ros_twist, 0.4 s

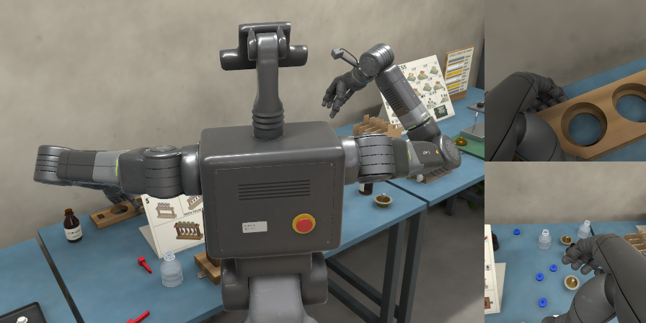R 437 -230 377, 0 42 -91, 100 -1 0, 73, tips 15 3 124, 21 90 126, 4 91 125, -12 91 121, -28 92 108. L 547 421 25, 21 -36 -91, -86 -50 0, 74, tips 16 1 125, 21 -88 126, 4 -89 125, -13 -88 122, -27 -91 109. Base. Camera -924 94 910, 89 -4 -45, -6 -100 -4

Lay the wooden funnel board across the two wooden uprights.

right_twist: {linear: {x: 0.001, y: 0.001, z: 0.000}, angular: {x: 0.00, y: 0.00, z: 0.00}}
right_gripper: {position: 0.073}
right_thumb: {thumb_x: 0.000, thumb_y: 0.000, thumb_z: 0.000}
right_index: {index_x: 0.000, index_y: 0.000, index_z: 0.000}
right_middle: {middle_x: 0.000, middle_y: 0.000, middle_z: 0.000}
right_ring: {ring_x: 0.000, ring_y: 0.000, ring_z: 0.000}
right_little: {little_x: 0.000, little_y: 0.000, little_z: 0.000}
left_twist: {linear: {x: 0.001, y: 0.002, z: 0.057}, angular: {x: 0.00, y: 0.00, z: 0.00}}
left_gripper: {position: 0.059}
left_thumb: {thumb_x: 0.001, thumb_y: -0.020, thumb_z: -0.010}
left_index: {index_x: -0.002, index_y: 0.016, index_z: -0.005}
left_middle: {middle_x: 0.001, middle_y: 0.009, middle_z: -0.002}
left_ring: {ring_x: 0.000, ring_y: 0.004, ring_z: 0.000}
left_little: {little_x: 0.001, little_y: 0.005, little_z: 0.002}
cmd_vel: {linear: {x: 0.000, y: 0.000}, angular: {z: 0.000}}
